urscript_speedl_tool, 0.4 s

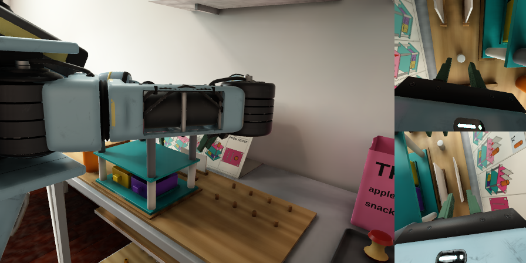R 39 307 840, -38 87 32, 63 -1 77, 30. L -141 353 944, 15 96 -22, -82 0 -58, 40. Base. Camera 417, 1 29 96, 100 -5 0

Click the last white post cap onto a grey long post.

speedl(in_tool([0.000, 0.000, 0.000, 0.00, 0.00, 0.00]), a=5) # right
rq_move(186) # right
speedl(in_tool([0.000, 0.005, 0.037, 0.00, 0.00, 0.00]), a=5) # left
rq_move(162) # left
set_base([0.000, 0.000, 0.000])
